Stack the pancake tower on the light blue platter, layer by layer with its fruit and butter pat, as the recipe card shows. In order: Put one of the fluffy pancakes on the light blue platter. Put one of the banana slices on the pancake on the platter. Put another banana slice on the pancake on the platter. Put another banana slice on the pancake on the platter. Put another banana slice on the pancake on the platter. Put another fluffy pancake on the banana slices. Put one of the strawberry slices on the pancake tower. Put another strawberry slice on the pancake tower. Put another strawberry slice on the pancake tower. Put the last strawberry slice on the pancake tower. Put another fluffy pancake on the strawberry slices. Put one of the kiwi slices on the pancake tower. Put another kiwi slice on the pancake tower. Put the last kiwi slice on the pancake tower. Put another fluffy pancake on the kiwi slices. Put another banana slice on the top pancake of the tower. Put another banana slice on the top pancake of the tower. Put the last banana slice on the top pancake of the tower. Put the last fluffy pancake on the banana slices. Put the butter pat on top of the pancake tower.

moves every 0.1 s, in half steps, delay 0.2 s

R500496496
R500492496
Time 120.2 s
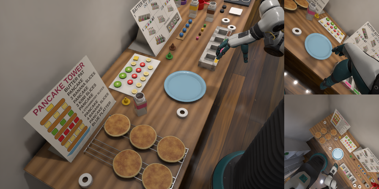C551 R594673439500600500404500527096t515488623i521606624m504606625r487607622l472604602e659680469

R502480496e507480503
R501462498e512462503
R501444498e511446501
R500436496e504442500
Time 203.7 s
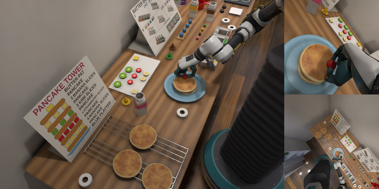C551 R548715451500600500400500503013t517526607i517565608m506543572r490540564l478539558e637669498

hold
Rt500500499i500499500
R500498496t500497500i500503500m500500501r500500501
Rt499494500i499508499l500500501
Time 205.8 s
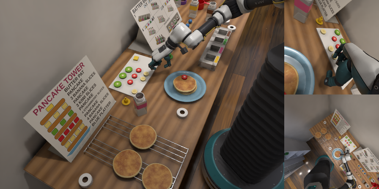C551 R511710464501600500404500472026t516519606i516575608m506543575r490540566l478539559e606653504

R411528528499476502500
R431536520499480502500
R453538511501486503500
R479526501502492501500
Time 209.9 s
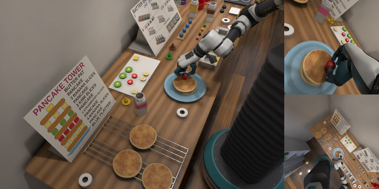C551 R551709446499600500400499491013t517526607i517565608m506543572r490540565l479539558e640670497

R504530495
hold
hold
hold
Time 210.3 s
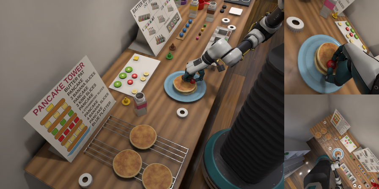C551 R556715443500600500400500494013t517526607i517565608m506543572r490540565l479539558e647674490

hold
hold
R497498496
R495498496
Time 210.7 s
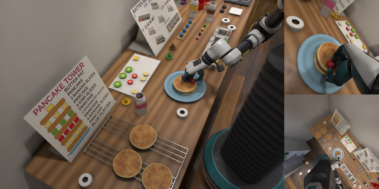C551 R556715443500600500400500494013t517526607i517565608m506543572r490540565l479539558e647675490

hold
hold
hold
Ri500498499
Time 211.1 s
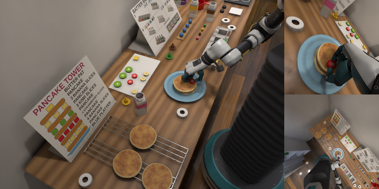C551 R556715443500600500400500494013t517526607i517565608m506543572r490540565l479539558e646675489

Rt500498500i500502500m500500501
Rt499494500i499508499r500500501l500500501
Rt499493501i499510499m500500502
Rt499494500
Rt500498500
hold
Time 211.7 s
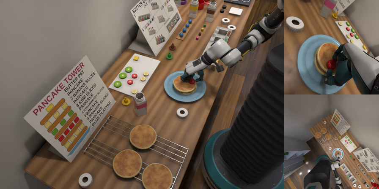C551 R556715443500600500400500494024t516519607i516574608m506543574r490540566l479539559e646675489

hold
R495490497
R485466499500502500500
R459448503500504500500
R422454505500508500500
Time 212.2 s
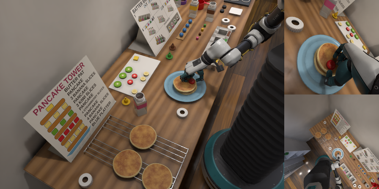C551 R555713443500600500400500495025t517519607i516575608m506543574r490540566l479539559e645674490

R391474510500510500500
R378492510500512500500
R375500511502512501500
R376504509502512501500
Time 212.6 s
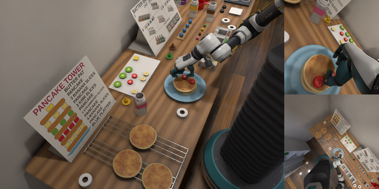C551 R540708445500600500400500499025t517519607i516575608m506543574r490540566l479539559e631672493

R378508510502512501500
R378510510499512502500
R377512512499512502500
R377514512501512503500
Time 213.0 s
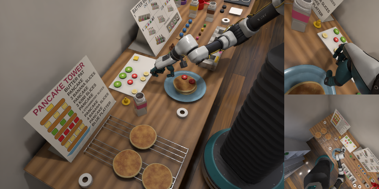C551 R513709447501600500400501508025t517519607i516575608m506543574r490540566l479539559e610673479

R379516511501512503500
R387518508501512503500
R399518507501510503500
R420528506502508501500
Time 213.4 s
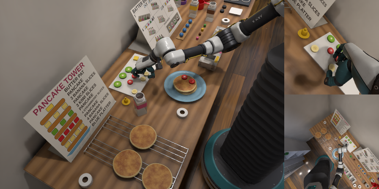C551 R490713450501600499401501516025t517519607i516575608m506543574r490540566l479539559e593669464

R440534505
R469530501
hold
R504502497501500503500
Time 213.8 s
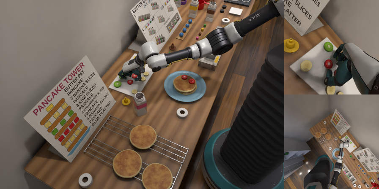C551 R477718451501600499402501520025t517519607i516575608m506543574r490540566l479539559e582661453

hold
hold
R505514498501502503500t500505499i500495500
R507528499
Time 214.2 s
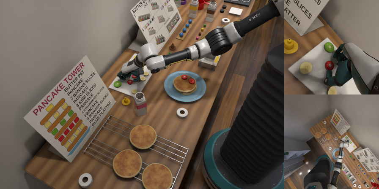C551 R477719451500600500402500520025t517519607i516575608m506543574r490540566l479539559e580660451

R507526499i500495500
Ri500495500
Ri500495500
Rt501502500i501495500
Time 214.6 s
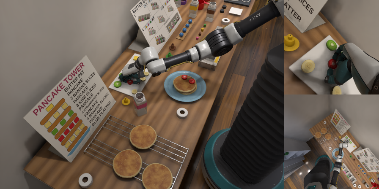C551 R477723451499600500402499521017t517524606i517569607m506543574r490540566l479539559e581660450

Rt501503500i501495500
Rt501504500i501495500
Rt500504500i500495500
R505494498t500501500i500499500
R514472498i500499499m500500499r500500499
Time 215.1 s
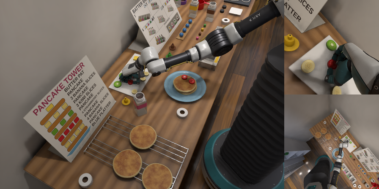C551 R477723451499600500402499521013t517526607i518565608m506543574r490540566l479539559e581660450

R530448497t500501499i500498499l500500499
R556438494502502501500m500500498
R581450488
R601462484500504500500t500501500
